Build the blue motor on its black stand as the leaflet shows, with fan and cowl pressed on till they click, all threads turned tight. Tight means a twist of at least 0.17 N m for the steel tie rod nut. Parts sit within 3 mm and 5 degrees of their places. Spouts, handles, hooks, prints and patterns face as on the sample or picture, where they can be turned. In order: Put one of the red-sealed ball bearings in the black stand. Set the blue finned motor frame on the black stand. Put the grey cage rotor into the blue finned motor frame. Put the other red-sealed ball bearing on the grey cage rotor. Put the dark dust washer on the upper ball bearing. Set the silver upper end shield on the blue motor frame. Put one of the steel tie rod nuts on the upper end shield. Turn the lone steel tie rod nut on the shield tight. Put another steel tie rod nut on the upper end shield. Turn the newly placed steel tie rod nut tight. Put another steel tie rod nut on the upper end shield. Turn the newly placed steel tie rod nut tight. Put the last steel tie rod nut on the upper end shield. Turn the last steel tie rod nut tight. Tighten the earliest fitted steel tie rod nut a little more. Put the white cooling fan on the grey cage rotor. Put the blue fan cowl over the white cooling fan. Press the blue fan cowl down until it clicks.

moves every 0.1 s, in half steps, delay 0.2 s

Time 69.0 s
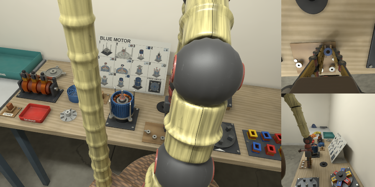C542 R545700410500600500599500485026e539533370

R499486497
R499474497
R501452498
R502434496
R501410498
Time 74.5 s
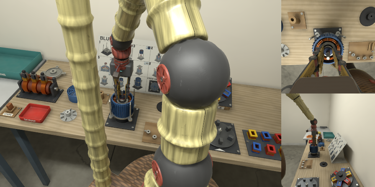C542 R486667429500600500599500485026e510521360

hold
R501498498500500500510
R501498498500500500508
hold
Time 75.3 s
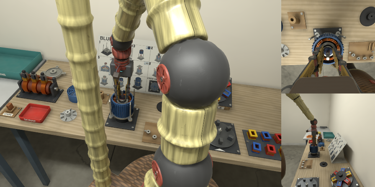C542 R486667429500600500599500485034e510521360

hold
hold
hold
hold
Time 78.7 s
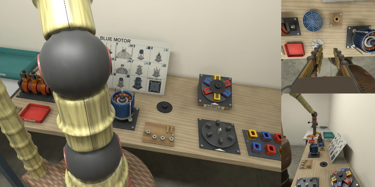C542 R433648436500600500599500485034e464513358

B481546501
B482544501
B483542501
B484539500
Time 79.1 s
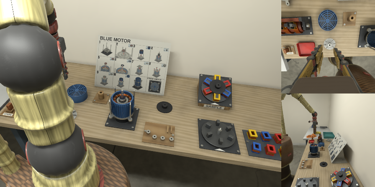C542 R410648440500600500599500485034e438513361

B485535500
B486531500
B488527500
B491522500
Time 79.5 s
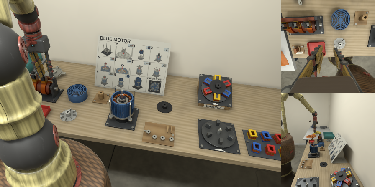C542 R394648442500600500599500485034e423513364

B493517500
B495512500
B497508500
hold
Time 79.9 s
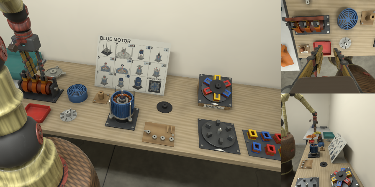C542 R386648443500600500599500485034e414513365

hold
hold
R500486500500502500519
R497476505500504500500
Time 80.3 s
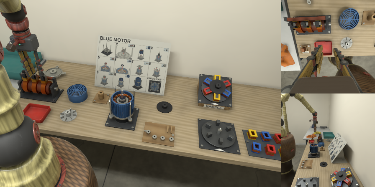C542 R386648443500600500599500485034e413513365

R493466526500508500500
R489466551500512500500
R486476581500516500500
R483490600500520500500
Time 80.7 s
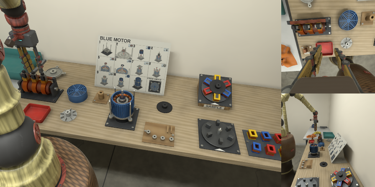C542 R384643449500600500598500480048e413514367

R481496608500522500500
R481496608502522501500
R481494608504520500500
R482494606504520500500
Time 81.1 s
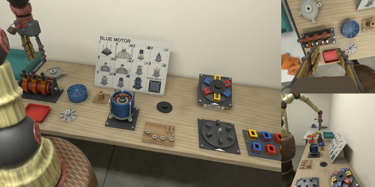C542 R380642470500600499594499466053e409522382

R481498608502522501500
R481506608502522501500
R480522605502522501500
R482538597503520499500
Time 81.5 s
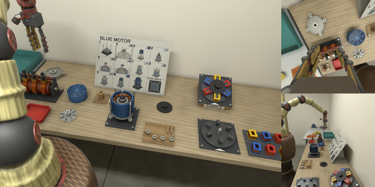C542 R376642493500600499588499452053e406536399

R485560583503520499500
R489578567504522500500
R493594546504522502500
R497600528504522502500
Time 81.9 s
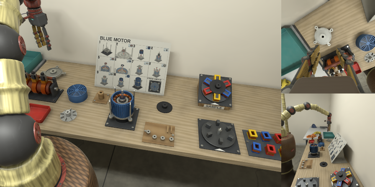C542 R373654511501600499580499440053e402556414

R498598512504520502500
R499590502504516500500
R499574497503512499500
R498558495
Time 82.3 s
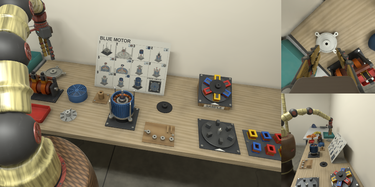C542 R372675516500600500571500429053e401570420

R500538496502504501500
R502522496
R502506496
hold
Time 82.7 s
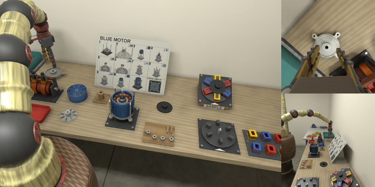C542 R372684516500600500568500427053e400575421

hold
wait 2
R499504497500498500500
R495516497
R492534498500498500500
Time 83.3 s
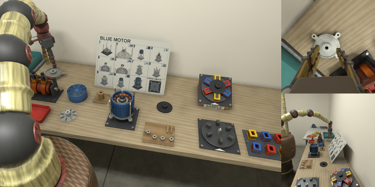C542 R372685516500600500568500427053e400575421

R491542500500498500500
R496542498
R499532497
R503520495
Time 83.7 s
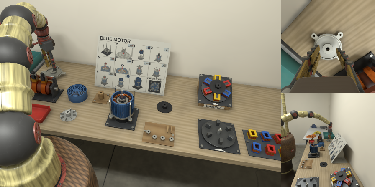C542 R370693516500600500569499428053e399582423

R503512495
hold
hold
hold
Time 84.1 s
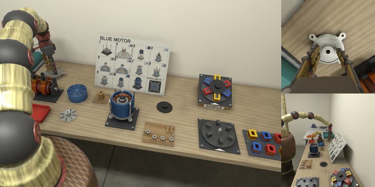C542 R370697516500600500569500428053e399584423

R500496496500500500473
hold
hold
hold
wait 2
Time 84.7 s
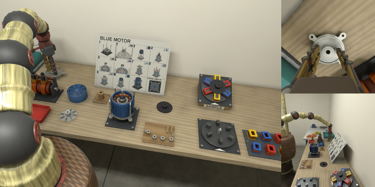C542 R370698516500600500569500428050e398585423

hold
hold
hold
hold
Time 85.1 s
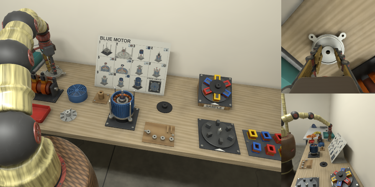C542 R370698516500600500569500428038e398585423

hold
hold
hold
hold
